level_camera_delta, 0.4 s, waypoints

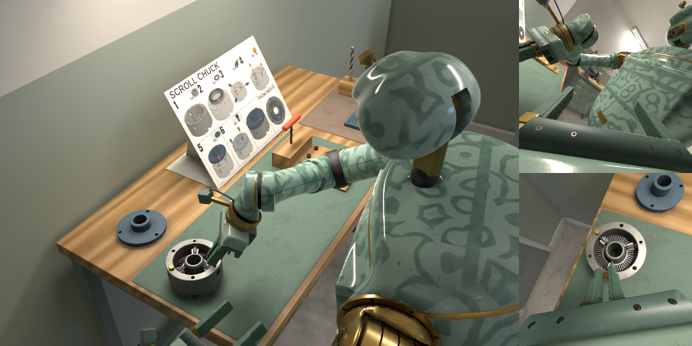R -118 807 740, -50 86 0, -2 -1 100, 11. L -49 723 520, 73 -21 65, 51 -47 -72, 110. Base. Camera 897, -1 62 79, 100 2 0

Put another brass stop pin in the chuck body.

R502511501500500500489 L500500500 B500500500
